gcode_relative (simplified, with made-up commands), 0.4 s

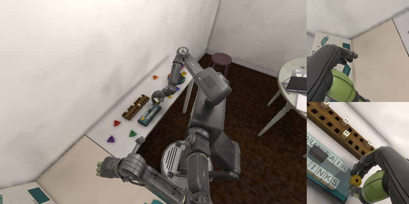R 385 -158 70, 0 0 -100, 99 -17 0, 17, tips 14 30 124, 25 60 126, 6 63 125, -10 40 59, -21 40 54. L 349 491 380, 0 0 -100, -100 0 0, 96, tips 15 12 123, 21 -106 124, 4 -106 125, -13 -107 122, -28 -104 102. Base. Camera 131 643 1087, 21 -60 -77, -94 -33 0

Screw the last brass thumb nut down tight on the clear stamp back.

T1 G91 G1 X0.0 Y0.3 Z-0.4 A0.5 B0.1 C-40.5 S1.7
T1 M100 (thumb) 0.2 2.4 -1.0
T1 M100 (index) -0.3 -1.3 -0.8
T1 M100 (middle) 0.1 -0.7 -1.0
T1 M100 (ring) 0.1 0.5 -1.0
T1 M100 (little) -0.7 1.6 -2.7
T2 G91 G1 X0.5 Y0.3 Z-0.3
